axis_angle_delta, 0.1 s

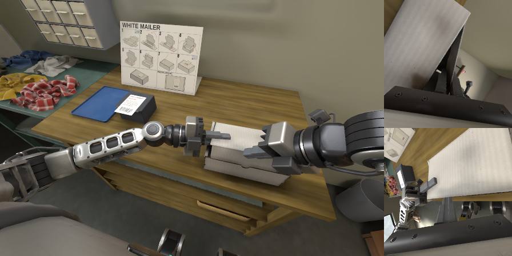R 346 -56 140, 26 55 -79, 2 -82 -57, 0. L 400 6 106, 27 -96 -9, 34 1 94, 8. Base. Head 17 48. Camera 115 23 453, 64 19 -74, 29 -96 0

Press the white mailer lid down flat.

right position: 2.3 -0.8 0.2; rotation: 0.68 -0.73 -0.01 0.2; gripper: 0.0
left position: -0.1 0.0 -0.1; rotation: -0.62 -0.55 -0.55 0.5; gripper: 0.0
base: 0.0 0.0 0.0
